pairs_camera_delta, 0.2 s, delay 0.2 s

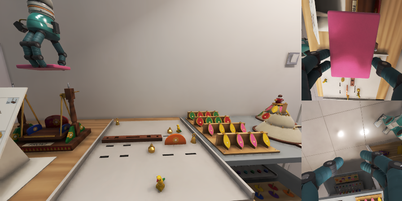R 466 0 -211, 0 98 22, -100 -2 9, 29, tips 0 -24 145, 12 23 146, -12 23 147. L -352 -128 357, 1 98 19, -6 -19 98, 71, tips 0 44 145, 12 -45 147, -12 -45 147. Base. Head 46 11. Camera 285, 0 -98 -20

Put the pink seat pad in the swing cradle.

R: position x=+0 y=+0 z=+0 grip=+1 thumb thumb_x=+0 thumb_y=+0 thumb_z=+0 index index_x=+0 index_y=+0 index_z=+0 middle middle_x=+0 middle_y=+0 middle_z=+0 | L: position x=-82 y=+21 z=+32 rotation rx=+0.1 ry=-0.1 rz=+0.5 grip=-15 thumb thumb_x=+0 thumb_y=-9 thumb_z=-1 index index_x=+0 index_y=+7 index_z=+0 middle middle_x=+0 middle_y=+7 middle_z=+0 | base forward=+0 left=+0 turn_left=+0.0 | head pan=-0.2 tilt=+0.0
